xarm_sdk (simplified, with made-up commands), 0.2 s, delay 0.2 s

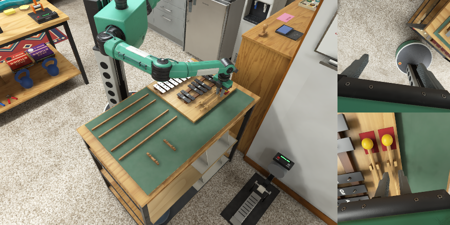R 753 -166 66, 0 -1 -100, 89 -45 0, 20. L 403 398 310, 0 0 -100, 0 -100 0, 110. Base. Camera 788 -1220 1054, -22 62 -76, 94 33 0
right.set_servo_cartesian([752.9, -166.0, 66.3, 179.9, 0.6, 63.1])
right.set_gripper_position(158)
left.set_servo_cartesian([402.6, 398.2, 310.4, 179.9, 0.3, 0.0])
left.set_gripper_position(850)
base.move(0.0, 0.0, 0.0)

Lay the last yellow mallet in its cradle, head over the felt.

right.set_servo_cartesian([736.5, -161.0, 160.2, 179.9, 0.6, 63.0])
left.set_servo_cartesian([402.4, 398.3, 310.4, 179.9, 0.2, 0.0])
